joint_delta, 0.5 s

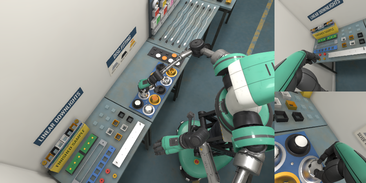R joints 52 59 -65 101 40 -54 49, 538 -262 55, 0 0 -100, 100 1 0, 6, tips 14 31 124, 15 61 125, 6 44 75, -10 40 66, -22 39 59. L joints 76 62 -35 128 73 -106 53, 407 222 388, 0 0 -100, -100 0 0, 96, tips 15 12 123, 21 -106 124, 4 -106 125, -13 -107 122, -28 -104 102. Torso joints 291. Base. Camera 488 451 1318, 7 -49 -87, -100 -2 -7

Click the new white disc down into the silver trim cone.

R517513488519508488506503t503497500i499508499m499500500r500500500l500500499 L502501502501502498501500 B500500500
